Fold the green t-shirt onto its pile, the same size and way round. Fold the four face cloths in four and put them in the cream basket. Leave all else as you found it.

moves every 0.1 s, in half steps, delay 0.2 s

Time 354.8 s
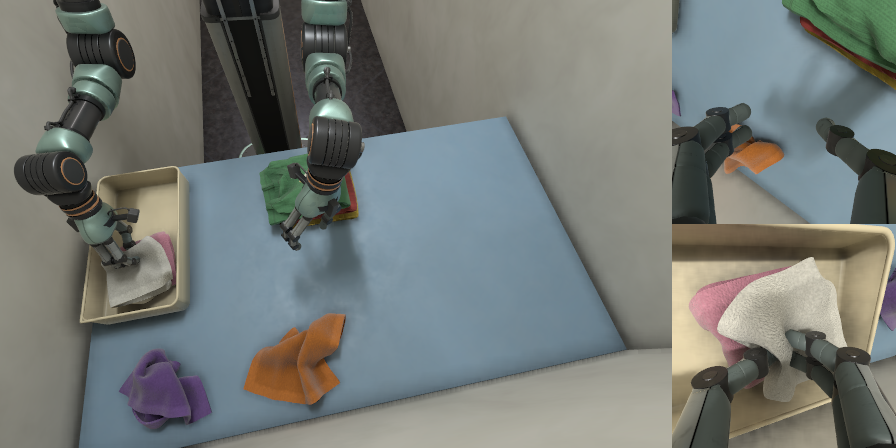C566 R387671305508594467518466408003t500489644i512508645m488510646e377620403 L488652312478595478574531560061t500539646i512462647m488462647e496616402

R496518520492502498500
R498518520494500499500
R498516517494500499500
R499510511
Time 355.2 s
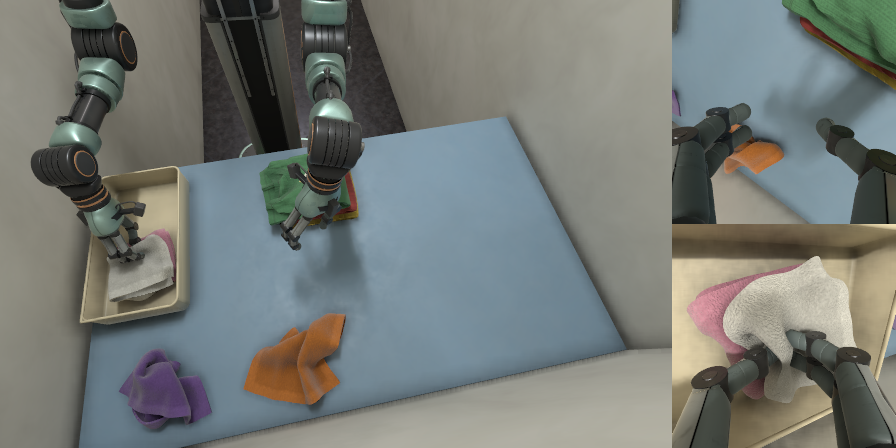C566 R386675309510592461517460410003t500489643i512509645m488510646e375622411 L488652312478595478574531560061t500539646i512462647m488462647e496616402

hold
R500502504
hold
hold
hold
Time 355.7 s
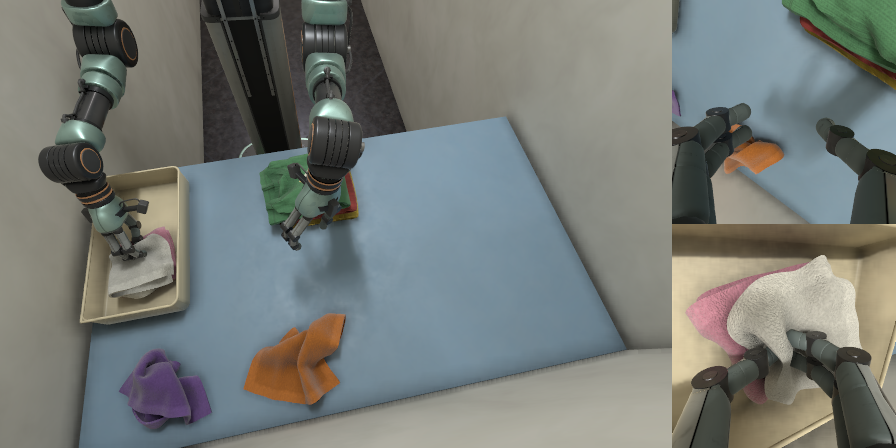C566 R386677311510591459517458411003t500490643i512509646m488510646e374622414 L488652312478595478574531560061t500539646i512462647m488462647e496616402

hold
R501486494504500500500
R503470486508500502500
R504460480510500503500
R505458478511500501500
R506456476511500501500
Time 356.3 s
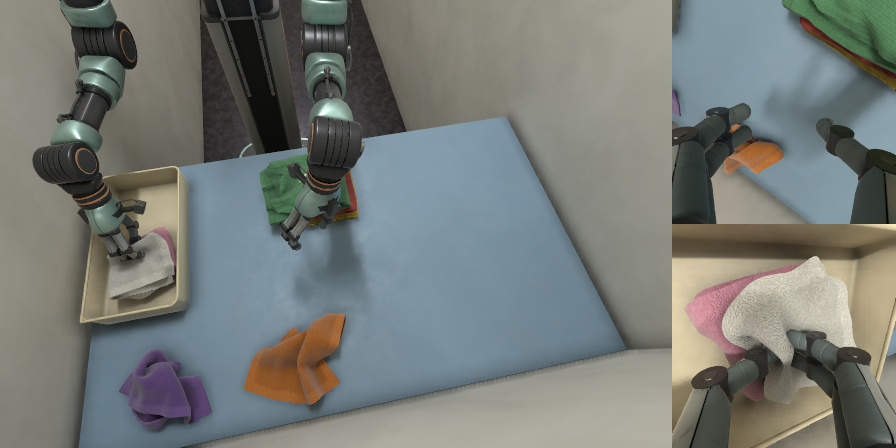C566 R386674309510592461517460410003t500490643i512509646m488510646e375622412 L488652312478595478574531560061t500539646i512462647m488462647e496616402

R506454476510502503500
R505456475510502503500
R505456473511500504500
R506452472510500503500
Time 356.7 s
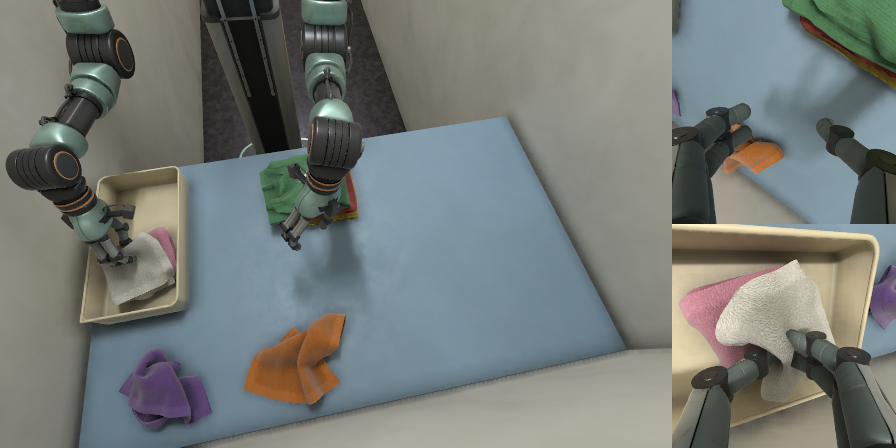C566 R387665304508595468518467407003t500489644i512509645m488510646e377620402 L488652312478595478574531560061t500539646i512462647m488462647e496616402

R506448472510500503500
R507446470511502501500
R507444467511502501500
R507446467508500502500
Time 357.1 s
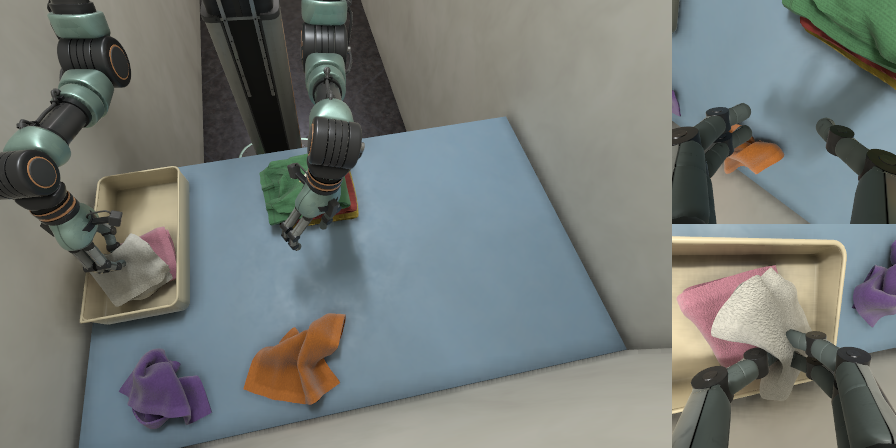C566 R388656298506597476519475405003t500489644i512508645m488510646e379615391 L488652312478595478574531560061t500539646i512462647m488462647e496616402

R507450467508500502500
R508460465508500502500
R509468464508500502500
R508478461502502501500
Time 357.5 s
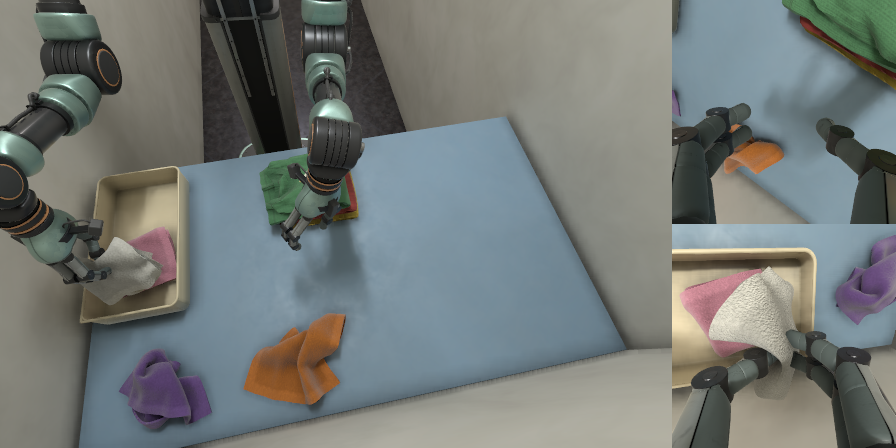C566 R390645291504598482519482403003t500489644i512508645m488509646e382608378 L488652312478595478574531560061t500539646i512462647m488462647e496616402

R509484459496502500500
R509490459494500499500
R508490456492500498500
R509490455492500498500
